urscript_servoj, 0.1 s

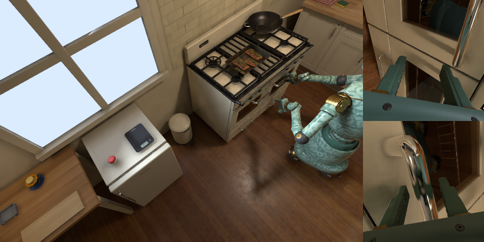R joints 60 -5 -58 70 17 -72 -21, 678 79 680, 74 18 -65, -63 -16 -76, 46. L joints -9 53 -5 135 23 -62 -24, 473 336 688, 76 1 -65, 65 0 76, 52. Torso joints 150. Base. Camera -188 1393 2218, 51 -11 -85, -41 -90 -13
servoj([1.0525, -0.0862, -1.0138, 1.2182, 0.2955, -1.2614, -0.3637]) # right
rq_move(149) # right
servoj([-0.1639, 0.9236, -0.0790, 2.3513, 0.3959, -1.0774, -0.4219]) # left
rq_move(135) # left
set_torso([0.150])
set_base([0.000, 0.000, 0.0000])

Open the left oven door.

servoj([1.0455, -0.0783, -1.0101, 1.2397, 0.2999, -1.2776, -0.3634]) # right
servoj([-0.1648, 0.9235, -0.0783, 2.3518, 0.3954, -1.0769, -0.4218]) # left
set_base([0.000, 0.000, -0.0005])
